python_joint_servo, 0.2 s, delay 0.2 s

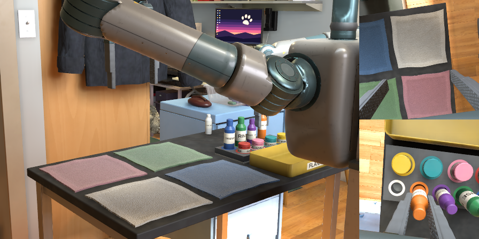R joints 103 53 -106 114 -85 81 -119, 550 -294 852, 0 0 -100, 3 100 0, 30. L joints 136 59 -111 115 119 -98 54, 473 339 1074, 0 0 -100, 0 100 0, 128. Torso joints 589. Base. Camera -639 1108 1274, 75 -63 -22, -64 -77 1
right.servo_j([1.798, 0.928, -1.852, 1.986, -1.492, 1.422, -2.081])
right.gripper.move(0.030)
left.servo_j([2.375, 1.028, -1.943, 2.011, 2.069, -1.702, 0.940])
left.gripper.move(0.128)
torso.move(0.589)
base.move(0.000, 0.000, 0.000)

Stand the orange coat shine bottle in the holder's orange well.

right.servo_j([1.793, 0.931, -1.854, 1.987, -1.496, 1.417, -2.082])
right.gripper.move(0.026)
left.servo_j([2.376, 1.028, -1.944, 2.012, 2.069, -1.702, 0.941])
